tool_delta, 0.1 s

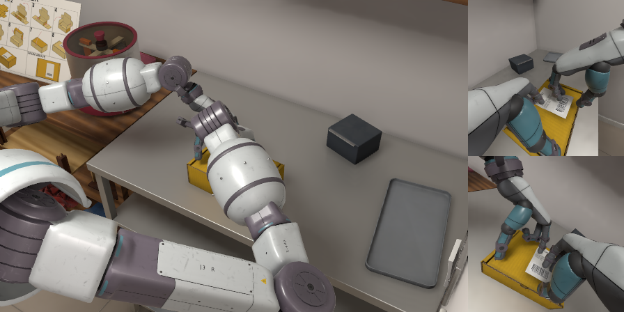R -15 969 1051, -3 100 -3, 58 4 81, 36, tips 21 30 153, 30 86 154, 6 86 154. L -59 984 1125, -1 88 -48, -98 -11 -18, 68, tips 21 2 153, 21 -118 154, 9 -55 93. Base. Camera 1085, -1 66 75, 100 2 0

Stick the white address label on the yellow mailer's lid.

R500506507510500500519t500489500i500510500m500510500 L495499509496500498503t500500500i497494499m500500499 B500500500
